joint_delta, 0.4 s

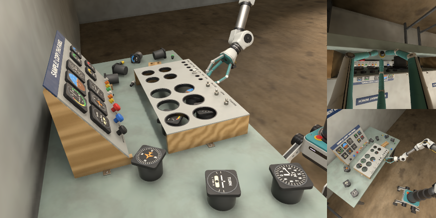R joints 58 56 -115 76 -60 -28 94, 664 -340 818, 85 13 -51, 12 89 43, 27, tips 0 -19 199, 18 10 199, -17 10 199. Torso joints 485. Base. Camera 1347 614 1392, -35 -77 -53, -89 45 -8

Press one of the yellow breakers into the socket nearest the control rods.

R507496486496499496510499t500500500i499499500m500500500 B500500500
